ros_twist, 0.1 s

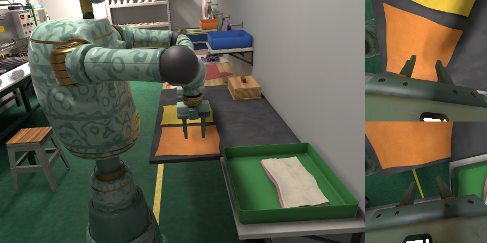R 361 -99 107, 0 -1 -100, 100 -1 0, 50. L 362 89 107, 0 0 -100, 100 -1 0, 50. Base. Camera 338 -1017 583, -2 91 -42, 100 -2 -7

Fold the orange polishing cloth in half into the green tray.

right_twist: {linear: {x: 0.000, y: 0.000, z: 0.000}, angular: {x: 0.00, y: 0.00, z: 0.00}}
right_gripper: {position: 0.050}
left_twist: {linear: {x: 0.000, y: 0.000, z: 0.000}, angular: {x: 0.00, y: 0.00, z: 0.00}}
left_gripper: {position: 0.050}
cmd_vel: {linear: {x: -0.043, y: 0.136}, angular: {z: 0.00}}
